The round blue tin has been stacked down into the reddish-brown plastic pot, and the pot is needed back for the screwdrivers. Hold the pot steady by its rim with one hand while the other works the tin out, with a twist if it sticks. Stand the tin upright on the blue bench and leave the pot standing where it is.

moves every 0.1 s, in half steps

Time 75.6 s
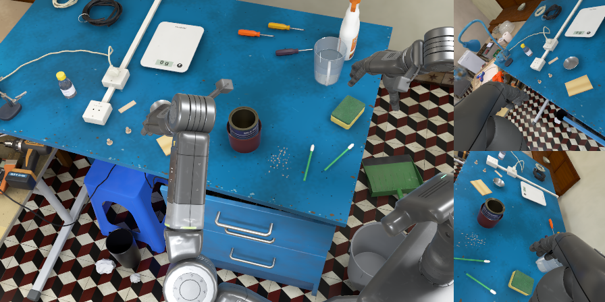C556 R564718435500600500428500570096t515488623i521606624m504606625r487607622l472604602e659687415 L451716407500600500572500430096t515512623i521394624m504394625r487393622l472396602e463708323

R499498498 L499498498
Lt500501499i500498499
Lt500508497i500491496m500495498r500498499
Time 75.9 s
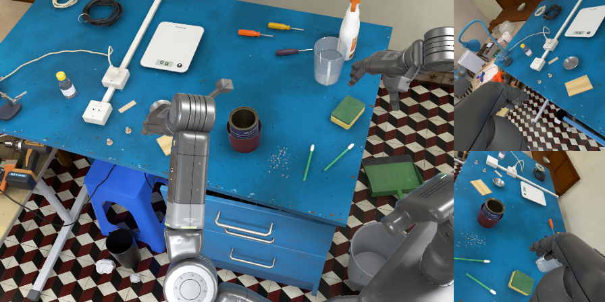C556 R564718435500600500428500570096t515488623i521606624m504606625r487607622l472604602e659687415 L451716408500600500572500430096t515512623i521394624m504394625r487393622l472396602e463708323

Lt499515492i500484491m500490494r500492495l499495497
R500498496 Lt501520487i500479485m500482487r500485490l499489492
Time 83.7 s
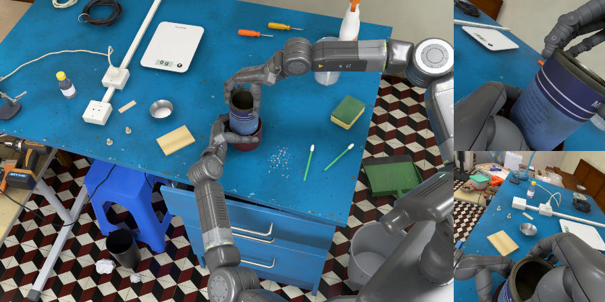C556 R486752460475594475416492554068t514504626i522584626m504590625r486589622l473585610e597709447 L487781461578540548552501415096t515507625i523394624m504397626r488400622l472403606e479774340

R501468497e497494497
R499484498t500535497m500487499r503490500e497496497 Li495525505m502518500
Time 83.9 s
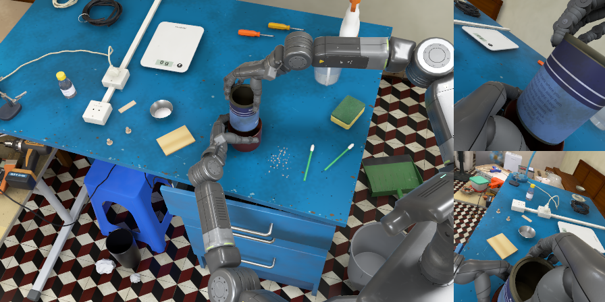C556 R486749460475594475416492554068t514504626i522584626m504590625r486589622l473585610e597708447 L487781461578540549552502415096t514507624i523394624m504397626r488400622l472403606e479774340

Re497498499
R501500497
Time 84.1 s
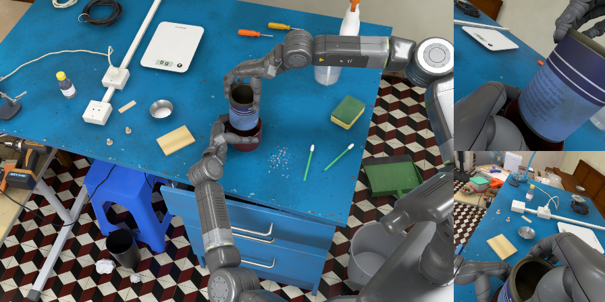C556 R486748460476594475416492554068t514504626i522584626m504591625r487589622l473585610e597708447 L487781461578540549552502415096t514507624i523394624m504398626r488400622l472403606e479774340

hold
R504500498 Lt499469502i497518504m501514500r501506501
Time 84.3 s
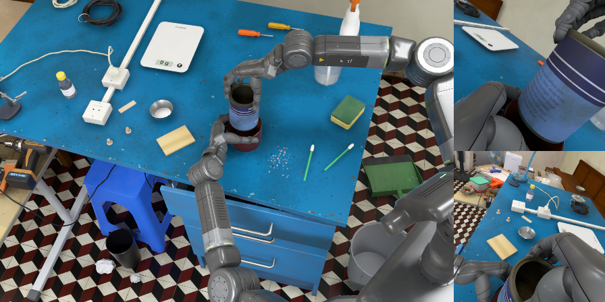C556 R486748460475594475416492554068t514504626i522584626m504591625r487589622l473585610e597708447 L487781461578540549552502415096t514507624i523394624m504398626r488400622l472403606e479774340

R516498508502502499500 Lt500490502i498506502m500505500r500502500
R534498520502506499500t501535497r502491500 L501504497t500501500i500499500m500499500r500499500
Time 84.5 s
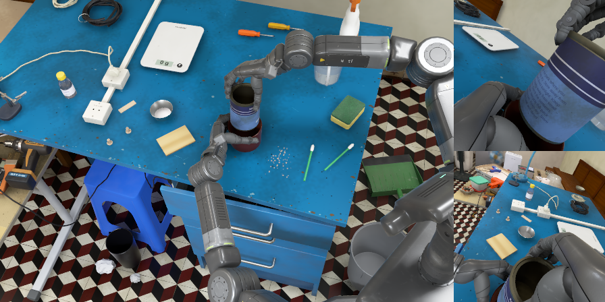C556 R488748461476594476416492554068t514504626i522584626m504591625r487590622l473586610e598708447 L487781461578540549552502415096t514508624i524394624m504398625r488400622l472403606e479774340

R560496536503510497500 Li499498499m500498500r500498500l500499499
R580502547502514495500 Lt500499500i499498499m500498500r500498500l500498499
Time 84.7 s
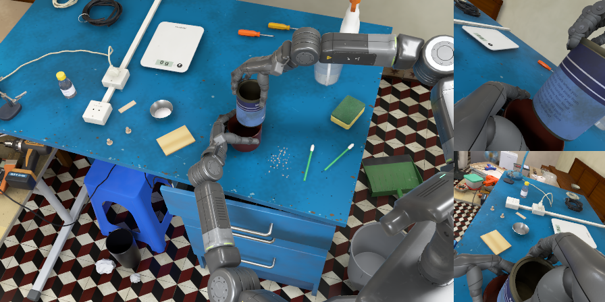C556 R493748465476594477418493557068t514505626i522584626m504591625r487590622l473586610e603707447 L487781461578540548552501415096t514511623i525393624m504396625r488399622l472403606e479774340

R587508553503516497500 L501500497t500499500i499498499m500498500r500498500l500497498
R585524554505518496500 L498498496t501503499i498493496m500495498r500493499l499493497
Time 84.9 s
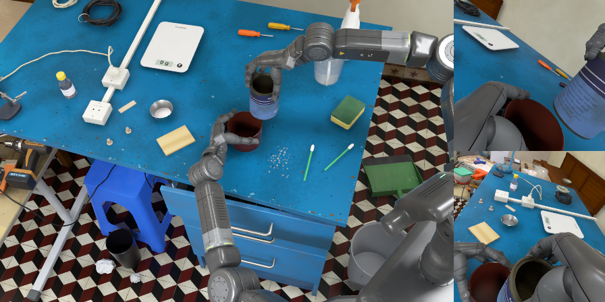C556 R503749471475595479422493562068t514505626i522584626m504591625r487590622l473586610e611707448 L487781461578540548552501415096t514510623i525393624m504395625r488398622l472403606e479774340

R564550540504516494500 L489492489t501513493i497492494m500489494r500487495l499484490e490490496
R542574524502512495500e527510502 L474482480t501517491i497482486m500488493r500485492l499480486e480486489
